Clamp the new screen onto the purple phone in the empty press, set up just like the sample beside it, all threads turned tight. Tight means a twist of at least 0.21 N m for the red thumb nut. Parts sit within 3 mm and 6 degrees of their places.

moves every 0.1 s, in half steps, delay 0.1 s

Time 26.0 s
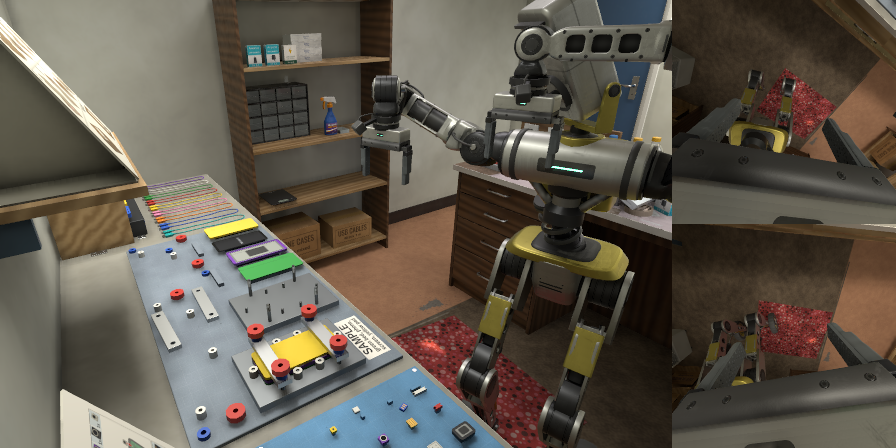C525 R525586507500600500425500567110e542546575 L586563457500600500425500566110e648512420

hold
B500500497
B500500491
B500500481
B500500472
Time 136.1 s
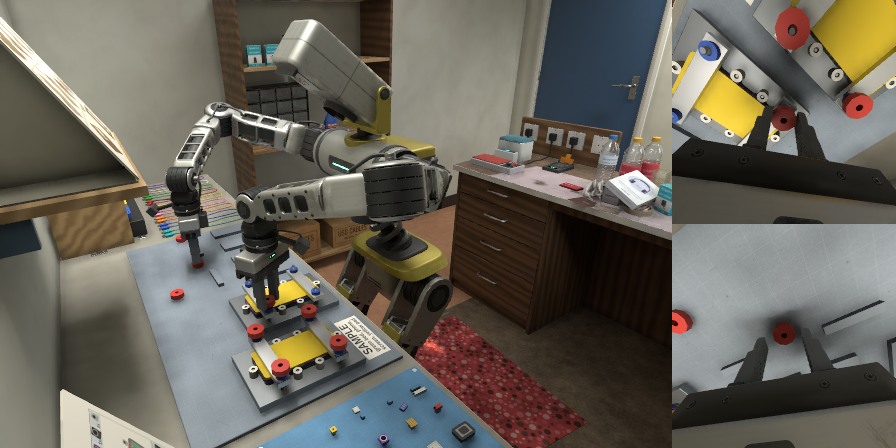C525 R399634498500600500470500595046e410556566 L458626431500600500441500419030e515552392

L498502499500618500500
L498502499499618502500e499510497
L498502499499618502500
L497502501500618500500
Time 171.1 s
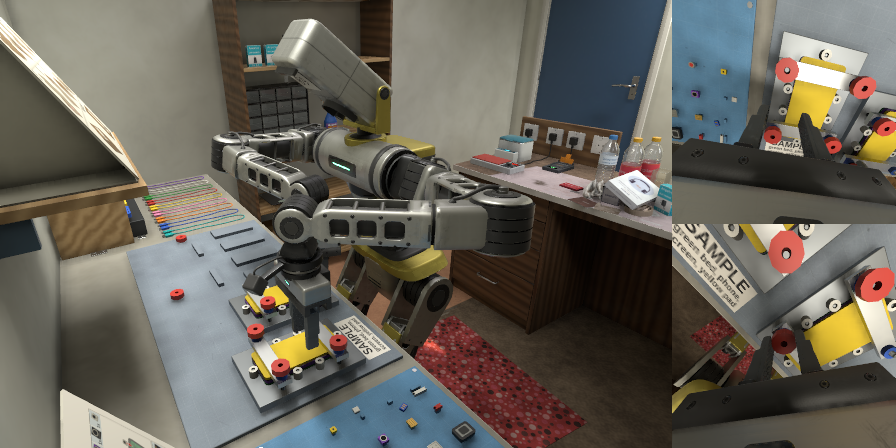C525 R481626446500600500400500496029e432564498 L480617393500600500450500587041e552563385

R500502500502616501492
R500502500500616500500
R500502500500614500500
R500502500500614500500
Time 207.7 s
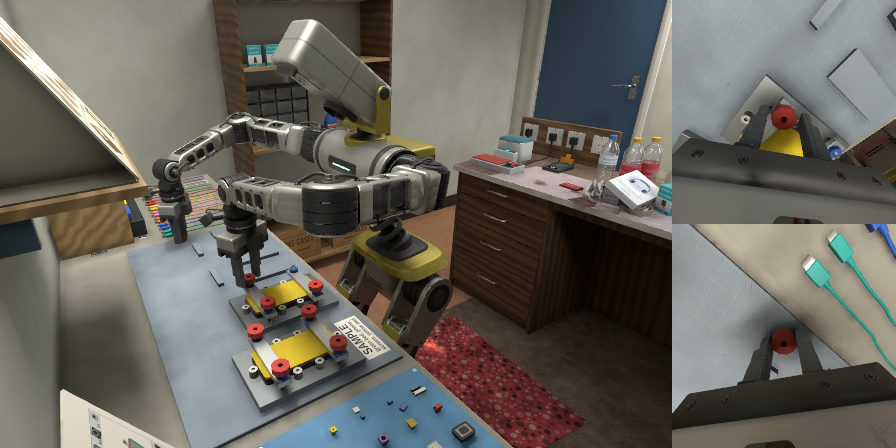C525 R376639537500600500507500600031e419568593 L443626455500600500552500585041e492562403

R557462457500460500500 L528450459499480502500e543468474
R581468438500444500500 L546456432500466500500e568472458
R593476431500436500500 L556474415501460498500e587486449
R596484428499432497500 L562490409501456498500
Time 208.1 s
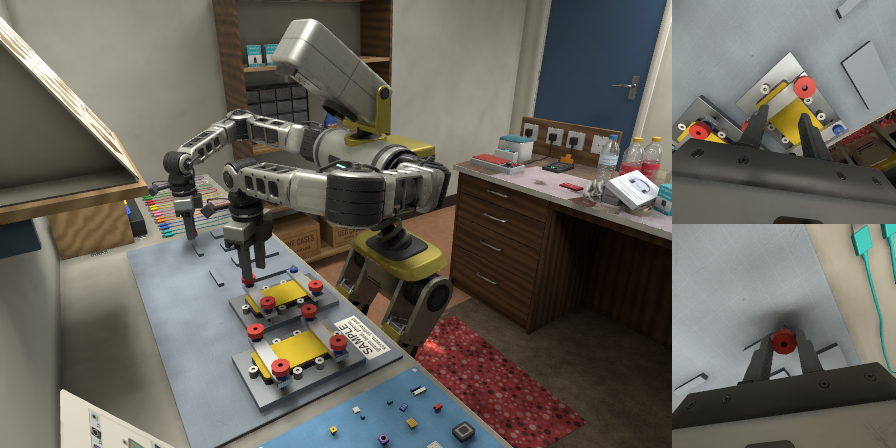C525 R388632529499600500479500598031e419565592 L449617447499600500539501592041e501556397

R595486428499432497500e480478459 L563496407500454500500
R596486429500432500500 L564498405500454500500
R596486428500432500500 L564498405500454500500
R597486427498432499500 L563500407498454499500
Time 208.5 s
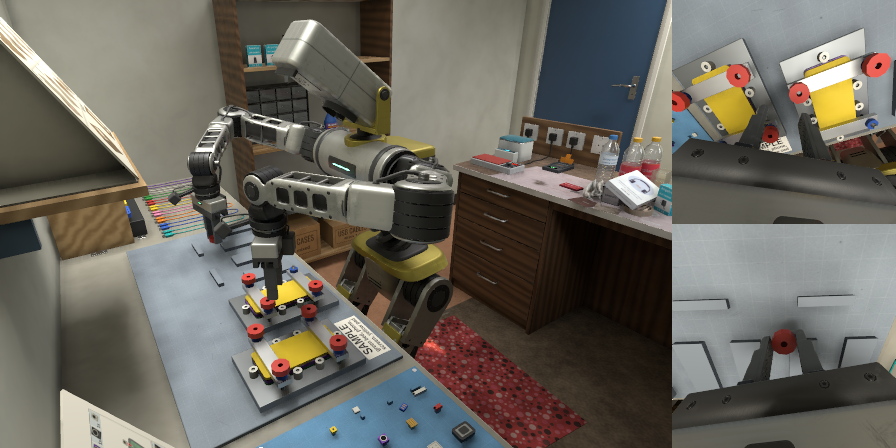C525 R409629513499600500433499574031e415561584 L463615426499600500505500600041e524558387

R596486428499432497500 L561502406499454497500e596514490
R596486428501432498500 L562502404501454498500
R596486428500432500500e487476394 L563504407500454500500
R595486427498432499500e498478386 L563506407498454499500
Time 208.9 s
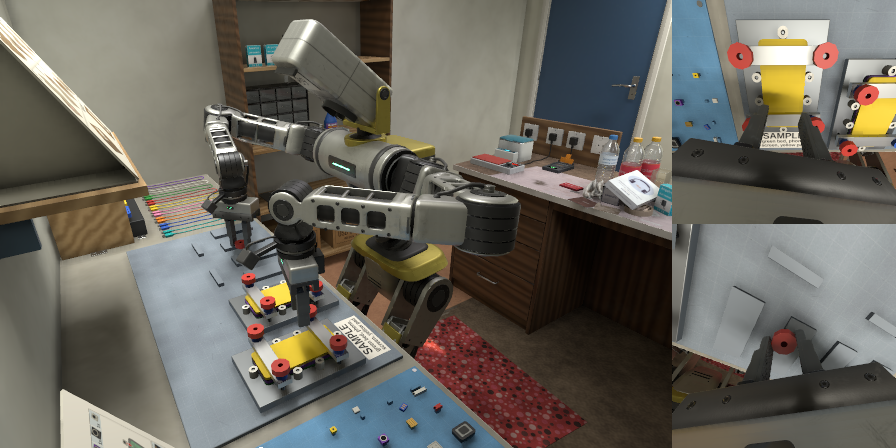C525 R430625497500600500405500530031e410557564 L477615406500600501470499595041e546562385

R595486428498432499500e506484386 L557506413498458499500
R595488428498434499500e517488383 L552506421498462499500
R592490433501436498500 L542504439500470500500
R583494439501442498500 L529502457500480500500
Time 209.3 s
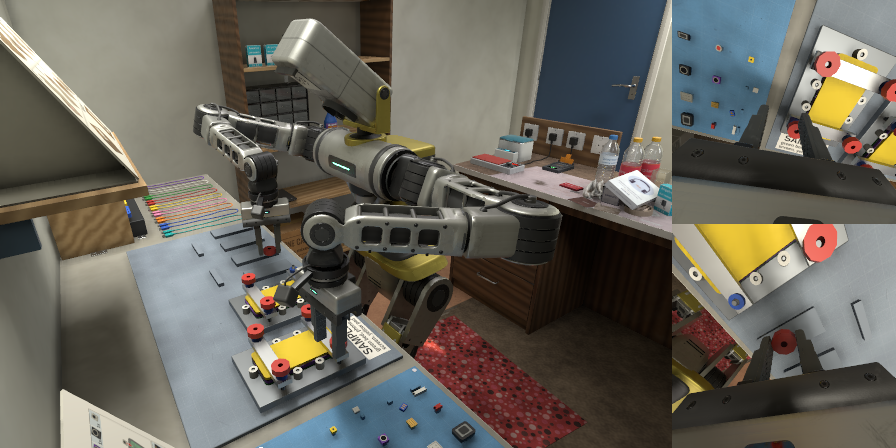C525 R454622479500600500404500472031e411553539 L491617385500600500438500579041e562567387

R564506453498456499500 L516500477498490499500
R544516468498470499500 L504500493
R522512482498484499500
L499500502500500500500
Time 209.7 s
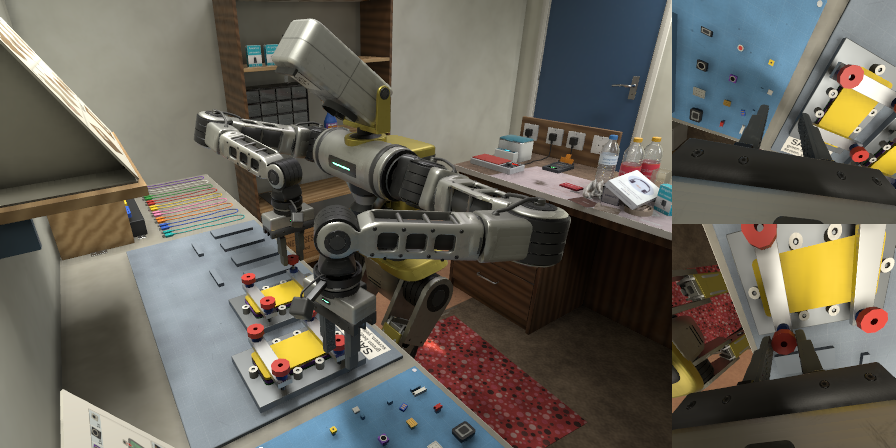C525 R467624470500600500417500445031e417554520 L494617381500600500433500574041e566569388

L499500502
R499500502
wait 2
R497502501
R497504501
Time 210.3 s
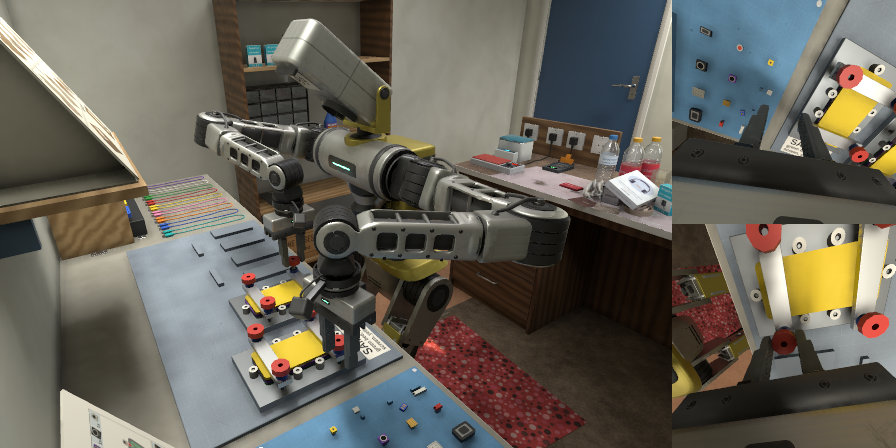C525 R467624470500600500417500444031e417555520 L494617381500600500433500574041e565568388

R498506499
R498510499500508500500
R500508500500550500500
R499502502500594500500e507482500
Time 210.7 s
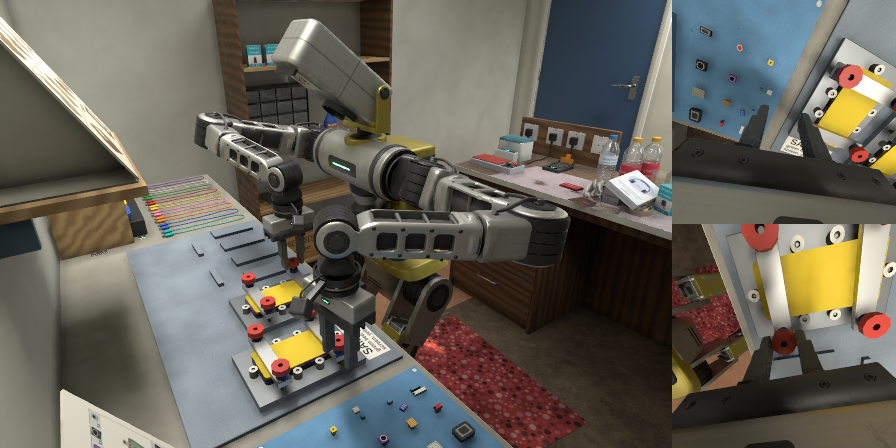C525 R467625470500600500416500446031e417555520 L494617381500600500433500574041e565568388

R499502502502614501500
R499502502502616501500
R499502502500616500500e507480500
R499502502500618500500
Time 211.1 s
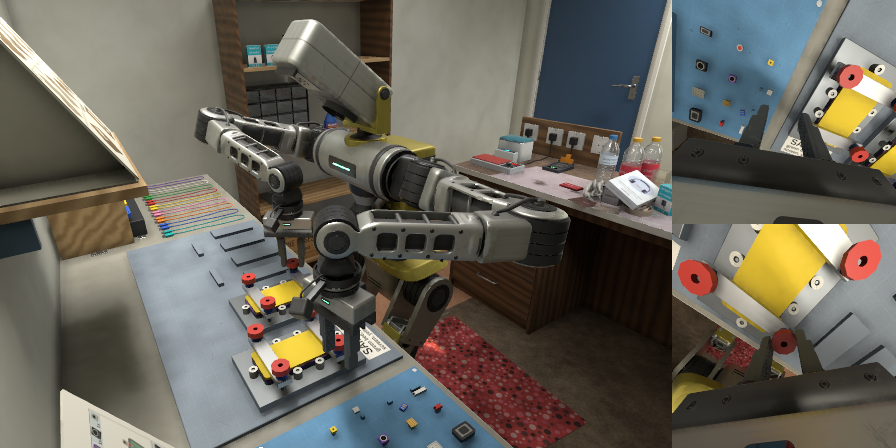C525 R467625470500600500402500522031e418552520 L494617381500600500433500574041e565569388

R499502502500618500500
R499502502500618500500e513474498
R499502502500618500500
R499502502500618500500
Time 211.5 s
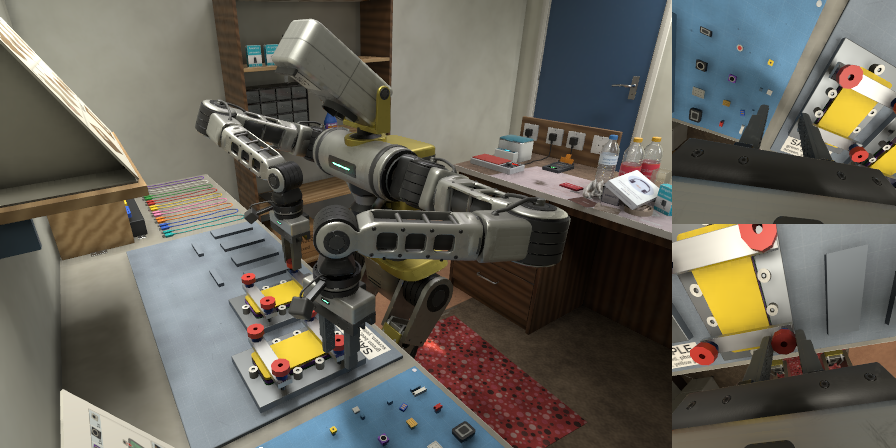C525 R467625470500600500456500590031e420547519 L494617381500600500433500574041e565569388

R499502502500616500500e514478496
R499502502500616500500
R499502502500618500500e520468498
R499502502500618500500
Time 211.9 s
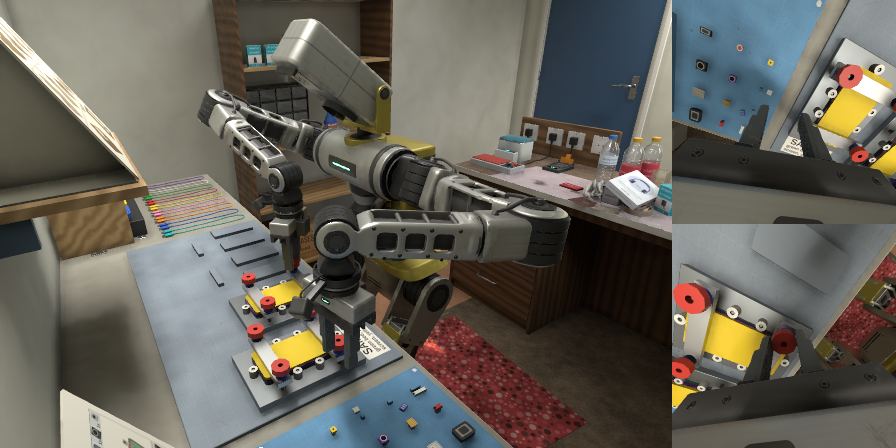C525 R467626470500600499542501591031e423541519 L494617381500600500433500574041e565568388

R499502502500618500500
R499502502500618500500e524470495
R499502502501618498500
R499502502501618498500e531466495
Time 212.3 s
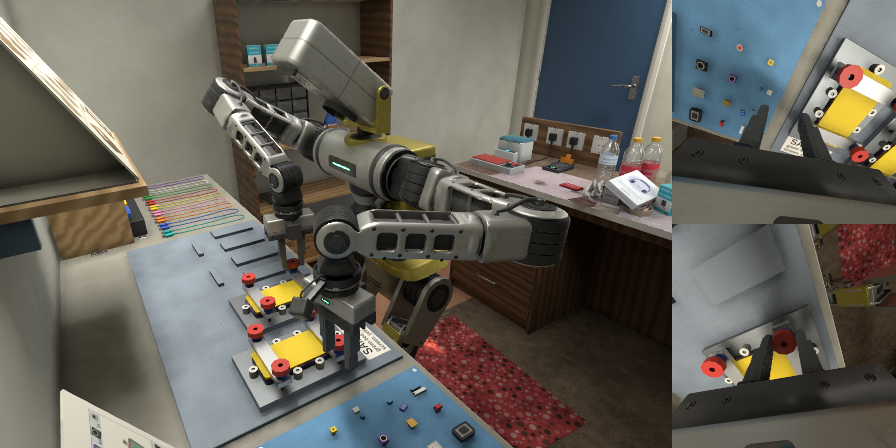C525 R467626470500600499597500524031e428534519 L494617381500600500433500574041e565568388

R497502501502618501500
R497502501502616501500
R497502501500616500500
R497502501502618501500
